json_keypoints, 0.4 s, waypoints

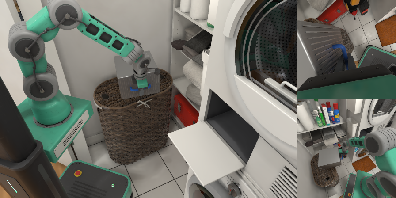R 428 -245 843, 26 12 -96, -80 -52 -29, 11. Camera -444 -620 1618, 70 27 -66, 34 -94 -2
{"arm": {"points": [396.5, -259.9, 957.4, 440.6, -236.7, 847.1, 415.4, -253.1, 838.1]}}

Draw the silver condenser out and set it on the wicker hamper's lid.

{"arm": {"points": [489.1, -245.4, 916.5, 530.2, -215.0, 807.5, 516.4, -227.7, 800.6]}}
